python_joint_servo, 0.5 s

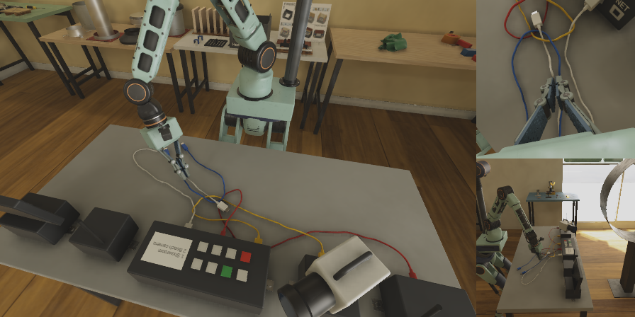R joints 36 32 -1 115 34 42 -126, 434 -164 858, 17 34 -93, 89 -46 -1, 3. Torso joints 330. Base. Camera 841 112 1398, -68 -15 -72, -22 98 0
arm.servo_j([0.622, 0.561, -0.009, 2.004, 0.599, 0.738, -2.199])
arm.gripper.move(0.003)
torso.move(0.330)
base.move(0.000, 0.000, 0.000)

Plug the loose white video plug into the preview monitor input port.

arm.servo_j([0.661, 0.557, -0.064, 2.008, 0.593, 0.773, -2.275])
arm.gripper.move(0.000)
